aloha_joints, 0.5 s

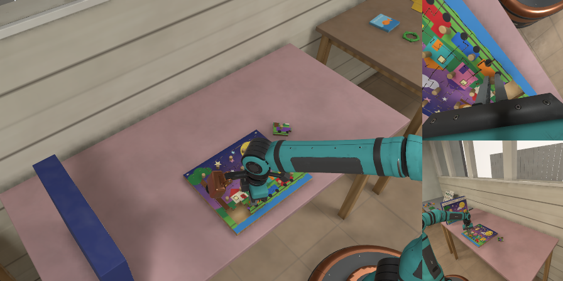R joints -34 -4 122 0 62 -35, 480 287 36, 0 0 -100, -94 34 0, 11. Camera -29 746 1099, 56 -33 -76, -51 -86 0
[-0.601, -0.078, 2.133, -0.003, 1.085, -0.619, 0.10]

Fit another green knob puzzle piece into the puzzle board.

[-0.602, -0.072, 2.143, -0.003, 1.069, -0.618, 0.00]
